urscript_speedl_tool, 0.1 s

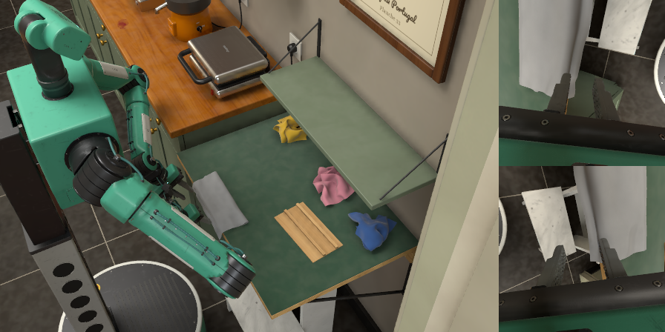R -235 1488 1148, 44 81 38, 75 -57 34, 45. L -300 1489 1298, 57 81 12, -74 57 -36, 30. Base. Camera 1504, -4 72 69, 100 5 0

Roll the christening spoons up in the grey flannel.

speedl(in_tool([0.047, 0.092, -0.071, 0.53, 0.02, 0.11]), a=5) # right
rq_move(116) # right
speedl(in_tool([-0.057, -0.050, -0.094, -0.42, 0.03, -0.31]), a=5) # left
rq_move(174) # left
set_base([0.000, 0.000, 0.00])
